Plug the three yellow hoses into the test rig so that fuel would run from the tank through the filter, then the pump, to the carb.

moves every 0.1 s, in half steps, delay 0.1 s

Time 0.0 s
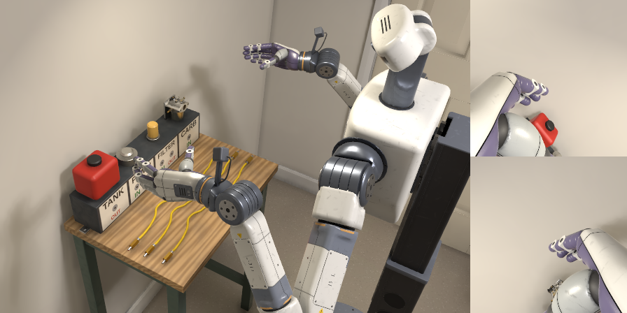C541 R527705600408507462462505592096t515488623i521606624m504606625r487607622l472604602e639761593 L472688462471516594595491530096t515512623i521394624m504394625r487393622l472396602e546745388

hold
B500500495
B500500483
B500500472
B500500472
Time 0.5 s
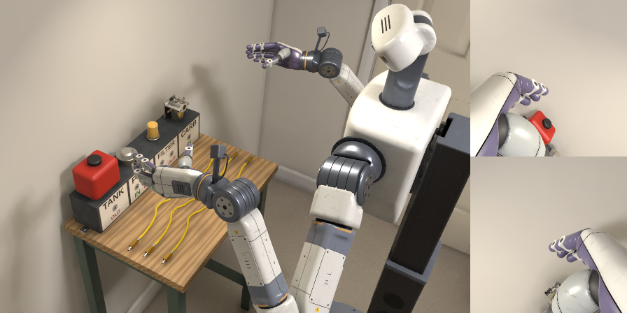C541 R531705603407507465465505593096t515488623i521606624m504606625r487607622l472604602e641761592 L471688466474516595596491527096t515512623i521394624m504394625r487393622l472396602e544745390

hold
hold
hold
hold
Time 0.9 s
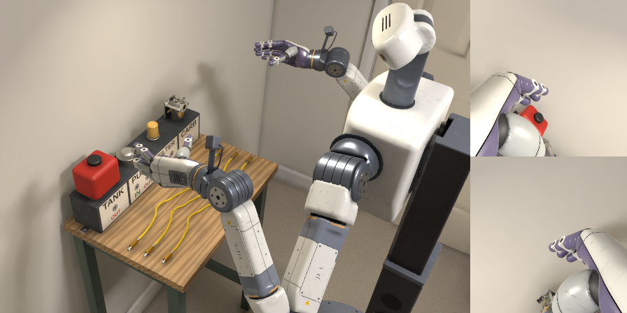C541 R535705606405507468468505595096t515488623i521606624m504606625r487607622l472604602e646761591 L471688472478516596597492524096t515512623i521394624m504394625r487393622l472396602e539745393

hold
hold
hold
hold
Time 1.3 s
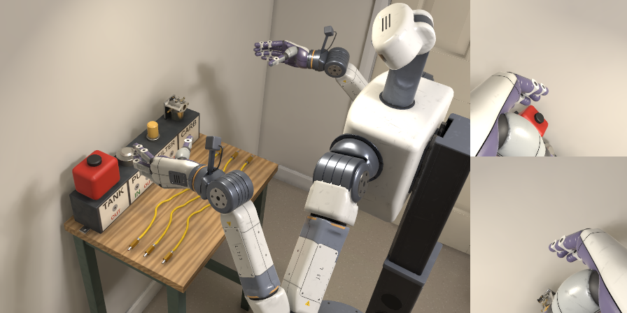C541 R535705606406507468468505595096t515488623i521606624m504606625r487607622l472604602e646761591 L471688472478516596597492524096t515512623i521394624m504394625r487393622l472396602e539745393

hold
Lm500501500
Li498500500m500515500r500508501l500501501
Li496500500m500547485r500538496l502520507
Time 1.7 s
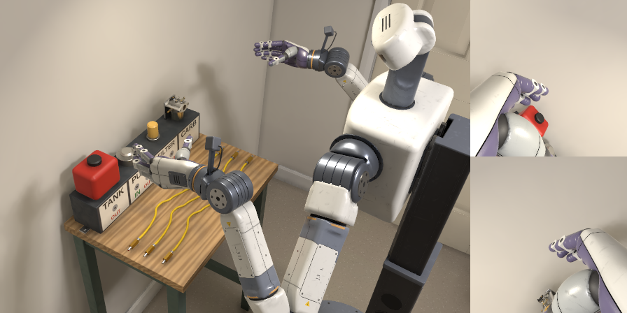C541 R535705606406507468468505595096t515488623i521606624m504606625r487607622l472604602e646761591 L471688472478516596597491524096t515512623i521394624m504395625r487393622l472396602e539745393

Li495500500m501555465r502563471l505552498
Lm502541453r502553450l507562471
Li498500500m502517464r502526452l505541452
Lm501505483r501505473l502514462
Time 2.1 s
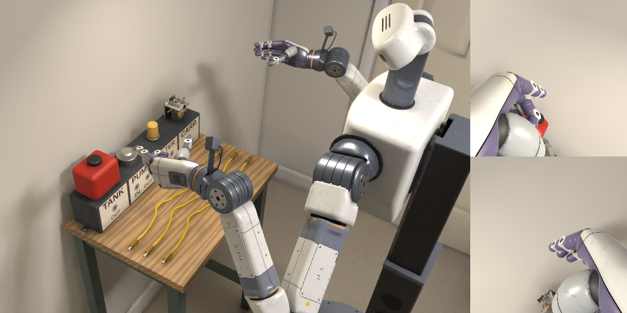C541 R535705606406507468468505595096t515488623i521606624m504606625r487607622l472604602e646761591 L471688472478516596597491524072t515512623i516396624m505454584r489459583l478457589e539745393

Ll500500483
hold
Rm500499500 Lm500500499r500499499l500499498
Ri498500500m500485500r500492501l500499501 Lr500499499l501499499
Ri496500500m500453485r500462496l502480507 Ll501499499
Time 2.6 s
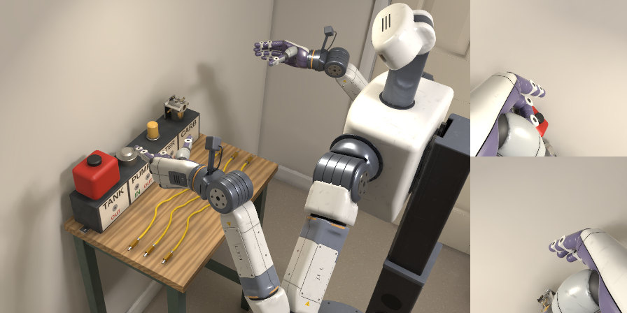C541 R535705606406507468468505595096t515488623i521606624m504606625r487607622l472604602e646761591 L471688472478516596597491524072t515512623i515395624m506456575r490460567l478462561e539745393

Ri495500500m501445465r502437471l505448498
Rm502459453r502447450l507438471
Ri498500500m502483464r502474452l505459452
Rm501495483r501496473l502486462
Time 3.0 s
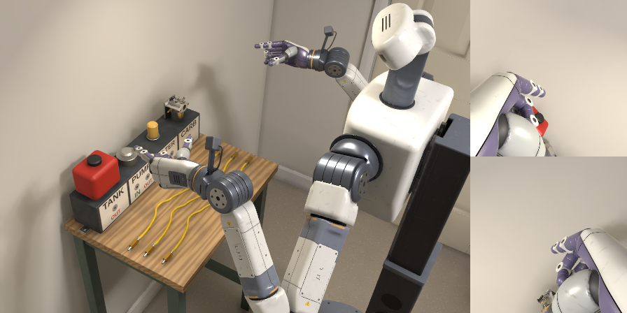C541 R535705606406507468468505595074t515488623i516605624m505549592r489544594l477552600e646761591 L471688472478516596597491524072t515512623i515395624m506456574r490460566l479461560e539745393

Rm501498495l500500483
hold
Rr500500499l500501498
R498498497498498501500r500500499l501501499
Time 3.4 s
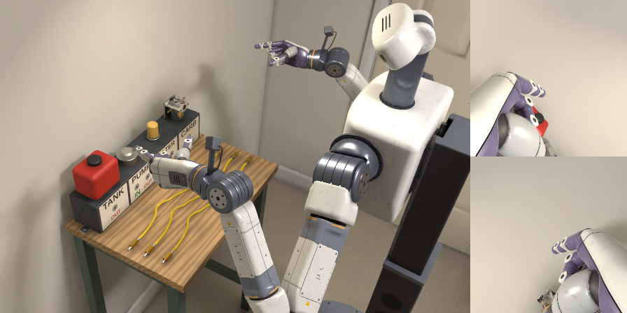C541 R535705606406507468468505595072t515488623i515605624m506543575r490540567l478538561e646761591 L471688472478516596597491524072t515512623i515395624m506456574r490460566l479461560e539745393

R493492490495494503500l501501499
R488486482491490508500
R483482475488486511500e486500505
R480476467485482513500e484498508
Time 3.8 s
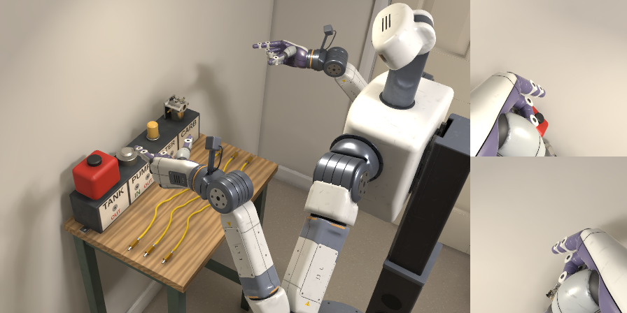C541 R533703603407502463463508593072t515488623i515606624m507543575r490540566l479539560e644761591 L471688472478516596597491524072t515512623i515395624m506456574r490460566l479461560e539745393

R478468460480478516500e479496512
R476462454475474520500e475496512
R477456448470470520500e470496513
R479448444469466521500e467494515
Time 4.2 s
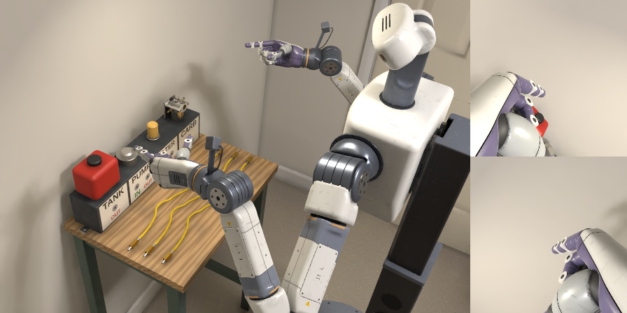C541 R529695594416483449446517583072t515488623i515606624m507543575r490540566l479539560e640761593 L471688472478516596597492524072t515512623i515395624m506456574r490460566l479461560e539745393

R481442440464462522500e464492517
R486436440458458524500e459488518
R489432440454456521500e457486519
R492426442450452519500e454482521
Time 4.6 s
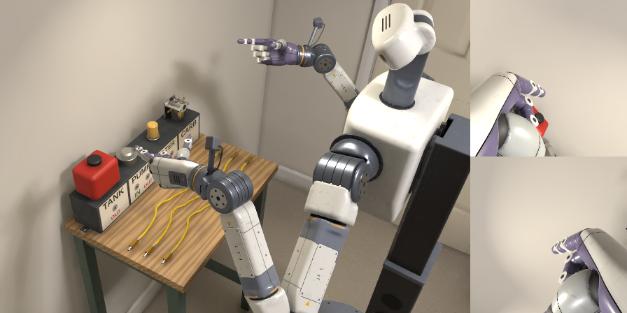C541 R526681580438454437422527557072t515488623i515606624m507543575r490540566l479539560e632759596 L471688472478516596597491524072t515512623i515395624m506456574r490460566l479461560e539745393

R496422447446448517500e450480522
R499420452442446515500e448476523
R498420458440444511500e446472524
R496422466438440508500e444468524
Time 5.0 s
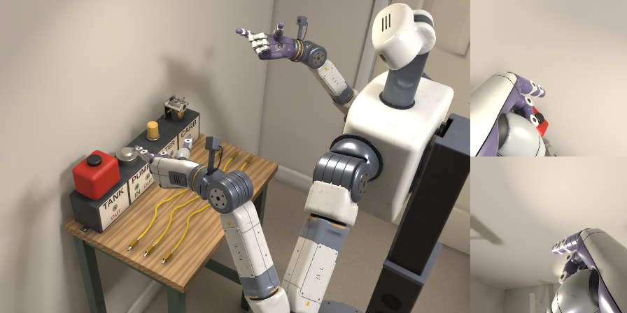C541 R527663570468423444405531511072t515488623i515606624m507543575r490540566l479539560e621755601 L471688472478516596597491524072t515512623i515395624m506456574r490460566l479461560e539745393

R494424473435438500500e444464524
R487428480433438494500e442460522
R478434486433438490500e442456522
R466444489433438483500e444452521
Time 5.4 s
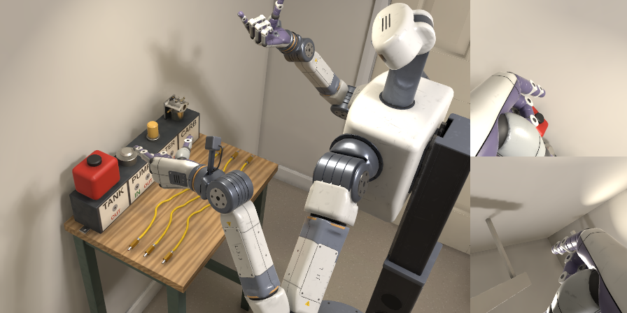C541 R525646566486403478413522455072t515488623i515606624m507543575r490540566l479539560e609747606 L471688472478516596597492524072t515512623i515395624m506456574r490460566l479461560e539745393

R453454491433440475500
R441464492431442469500
R430476489434444463500e448438516
R421490483435448457500e451438514
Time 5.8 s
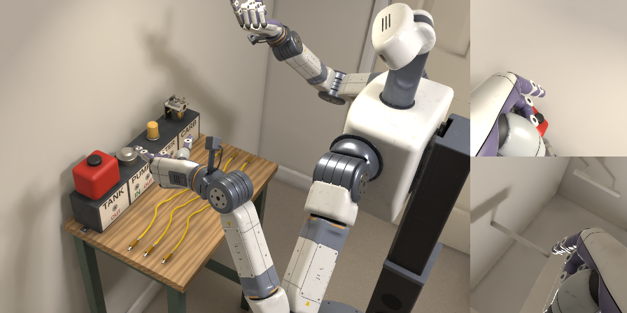C541 R514637565469407518445502417072t515488623i515606624m507543575r490540566l479539560e597736610 L470688472478516596597492524072t515512623i515395624m506456574r490460566l479461560e539745393

R412506477436454452500e454430514
R408522475440460447500
R410538474442466443500
R415552471444474439500e465416509
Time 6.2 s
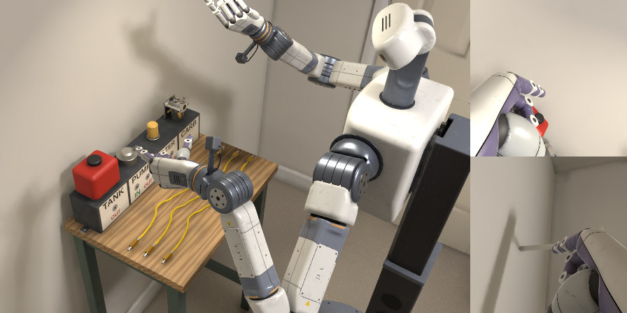C541 R493641562431439538470476408072t515488623i515606624m507543575r490540566l479539560e586722612 L470688472478516596597491524072t515512623i515395624m506456574r490460566l479461560e539745393

R422566471448482434500e471408510
R434576477451490434500e478410507
R444584482452498433500e478414500
R460588491457506433500e481416496
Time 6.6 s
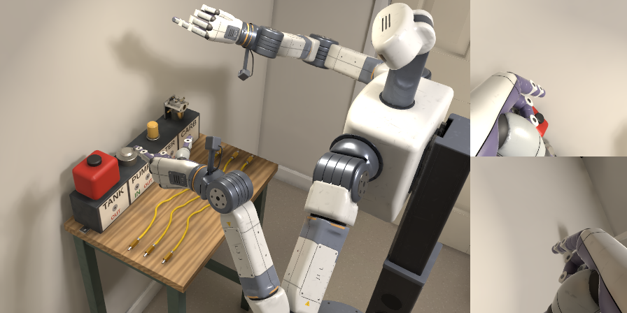C541 R477658556410494543464457418072t515488623i515606624m507543575r490540566l479539560e579705613 L470688472478516596597491524072t515512623i515395624m506456574r490460566l479461560e539745393

R476592497462514434500e487416495 Le493502500
R490590507465522437500e489416491
R504582517470528441500e491416487
R518574527474534443500e498412487
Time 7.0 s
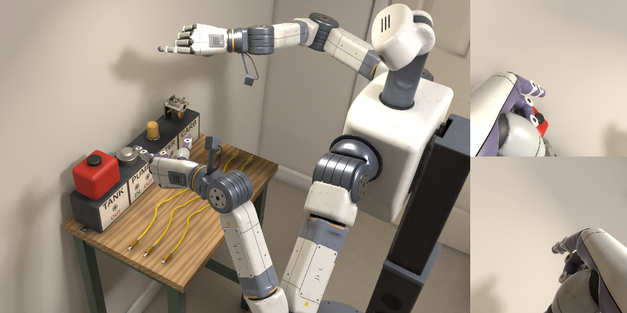C541 R473679557425546548434460436072t515488623i515606624m507543575r490540566l479539560e576687612 L470688472478516596597491524072t515512623i515395624m506456574r490460566l479461560e538745393

R530560533477542448500e499414481
R539546539483548454500e502416477
R545530545486552458500e504416473
R550512546492552467500e508418473
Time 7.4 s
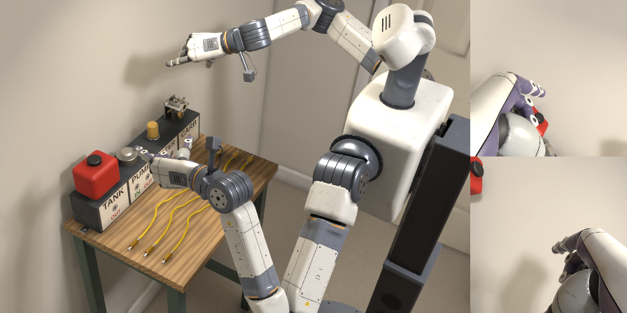C541 R481692565465575557407481467072t515488623i515606624m507543575r490540566l479539560e576669608 L470688472478516596597491524072t515512623i515395624m506456574r490460566l479461560e539745393

R553498546495552475500e511424471
R552484545499550481500e513430469
R548476542503546486500e513436469
R545470537505544489500e513442469
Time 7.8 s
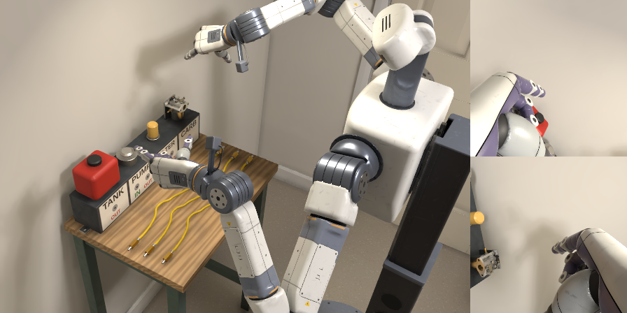C541 R493691575500579561400497504072t515488623i515606624m507543575r490540566l479539560e578653602 L471688472478516596597491524072t515512623i515395624m506456574r490460566l479461560e539745393

R541468532504542492500e514448471
R540468526504536495500e514454471
R536468521503532498500e515462475
R532472519504528499500e513468479
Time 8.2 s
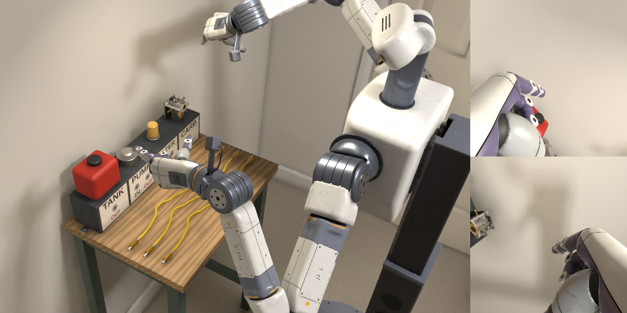C541 R503684582521577560405501532072t515488623i515606624m507543575r490540566l479539560e581642596 L470688472478516596597491524072t515512623i515395624m506456574r490460566l479461560e539745393

R527476515504524499500e509474482
R521480510504518499500e509478484
R514484507502512499500e507486488
R509490506502508499500e504490492
